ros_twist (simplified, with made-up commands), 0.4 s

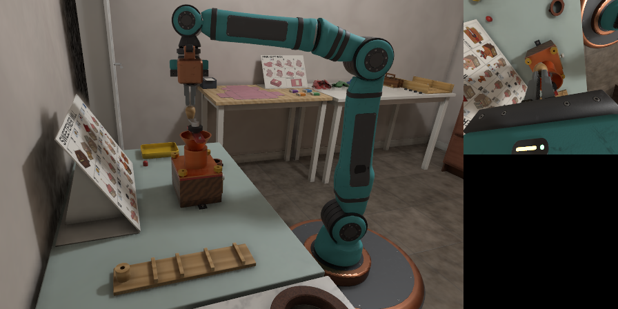R 582 -236 270, 3 12 -99, -93 36 2, 6. Base. Camera 957 650 506, -47 -79 -39, -87 50 4

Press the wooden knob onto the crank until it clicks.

twist: {linear: {x: -0.002, y: -0.009, z: -0.044}, angular: {x: 0.29, y: -0.08, z: 0.00}}
gripper: {position: 0.008}
cmd_vel: {linear: {x: 0.000, y: 0.000}, angular: {z: 0.000}}
